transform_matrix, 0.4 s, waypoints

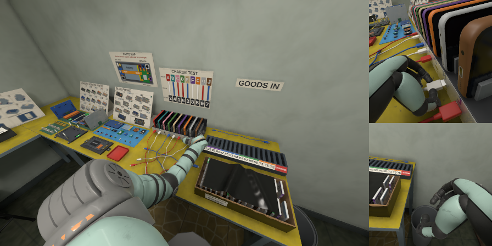R 380 -286 1014, 2 57 -82, 100 -3 0, 14, tips 14 21 91, 14 58 92, 6 37 62. L 529 473 820, 51 25 -82, 41 -91 -3, 5, tips 12 -27 90, 15 -51 92, 5 -38 53. Base. Head 43 35. Camera 83 59 1462, 56 56 -61, 69 -73 -4
right matrix: 0.026 0.999 0.020 0.380 0.821 -0.033 0.570 -0.286 0.570 0.001 -0.821 1.014; gripper: 0.014; thumb: 0.014 0.021 0.091; index: 0.014 0.058 0.092; middle: 0.006 0.037 0.062
left matrix: 0.755 0.414 0.509 0.529 0.327 -0.910 0.255 0.473 0.569 -0.025 -0.822 0.820; gripper: 0.005; thumb: 0.012 -0.027 0.090; index: 0.015 -0.051 0.092; middle: 0.005 -0.038 0.053
base: 0.000 0.000 0.000
head: 0.758 0.618

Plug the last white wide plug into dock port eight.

right matrix: 0.027 0.999 0.019 0.381 0.821 -0.033 0.569 -0.286 0.570 0.000 -0.822 1.014
left matrix: 0.742 0.448 0.499 0.535 0.355 -0.894 0.274 0.474 0.569 -0.026 -0.822 0.821; gripper: 0.000; thumb: 0.019 -0.053 0.072; index: 0.021 -0.027 0.072
